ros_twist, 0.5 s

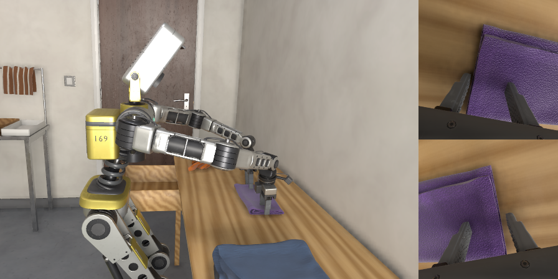R 563 -78 797, 7 16 -98, 0 -99 -16, 54. L 564 162 794, 7 -16 -98, -2 -99 16, 54. Base. Camera 141 -1213 1363, 15 96 -24, 99 -14 5

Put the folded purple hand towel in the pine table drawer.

right_twist: {linear: {x: 0.001, y: 0.002, z: -0.011}, angular: {x: 0.00, y: 0.00, z: 0.00}}
right_gripper: {position: 0.054}
left_twist: {linear: {x: 0.001, y: -0.001, z: -0.017}, angular: {x: 0.00, y: 0.00, z: 0.00}}
left_gripper: {position: 0.054}
cmd_vel: {linear: {x: 0.000, y: 0.000}, angular: {z: 0.000}}
